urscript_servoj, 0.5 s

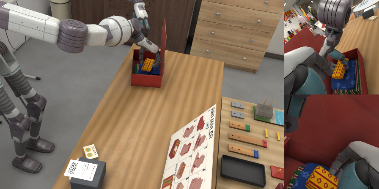R joints 94 -5 -104 67 45 -66 84, 758 293 94, -1 -1 -100, 100 6 -1, 51, tips 21 19 153, 30 90 155, 6 90 154. L joints 41 70 -28 96 104 -55 -48, 657 444 199, 11 -14 -98, -61 78 -18, 84, tips 22 -5 153, 30 -110 155, 6 -110 154. Torso joints 525. Base. Camera 986 -1057 1050, -14 74 -66, 97 25 8
servoj([1.6357, -0.0923, -1.8097, 1.1652, 0.7832, -1.1537, 1.4733]) # right
rq_move(146) # right
set_thumb([0.021, 0.019, 0.153]) # right
set_index([0.030, 0.090, 0.155]) # right
set_middle([0.006, 0.090, 0.154]) # right
servoj([0.7179, 1.2162, -0.4814, 1.6704, 1.8218, -0.9564, -0.8364]) # left
rq_move(74) # left
set_thumb([0.022, -0.005, 0.153]) # left
set_index([0.030, -0.110, 0.155]) # left
set_middle([0.006, -0.110, 0.154]) # left
set_torso([0.525])
set_base([0.000, 0.000, 0.0000])

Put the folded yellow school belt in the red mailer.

servoj([1.5104, -0.0934, -1.7072, 1.1086, 0.6403, -1.1587, 1.4127]) # right
rq_move(177) # right
set_thumb([0.022, 0.026, 0.153]) # right
set_index([0.029, 0.085, 0.154]) # right
set_middle([0.006, 0.088, 0.154]) # right
servoj([0.7217, 1.2110, -0.4813, 1.6613, 1.8240, -0.9612, -0.8421]) # left
set_thumb([0.022, -0.006, 0.153]) # left
set_index([0.030, -0.109, 0.155]) # left
set_base([0.000, 0.000, -0.0007])
